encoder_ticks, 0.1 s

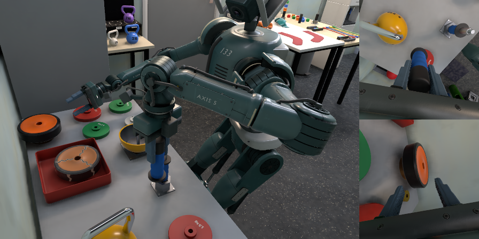R joints 50 39 -65 75 -123 6 -86, 676 -161 873, 82 51 -27, 23 14 96, 62. L joints 144 75 -128 109 106 -100 160, 379 392 1063, 0 0 -100, -76 -64 0, 32. Torso joints 372. Base. Camera 441 909 1507, -17 -82 -55, -98 17 6
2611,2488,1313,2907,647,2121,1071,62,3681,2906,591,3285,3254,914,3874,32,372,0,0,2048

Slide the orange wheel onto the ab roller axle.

2674,2440,1207,2811,700,2057,1068,62,3681,2906,591,3285,3254,914,3874,0,373,0,0,2048
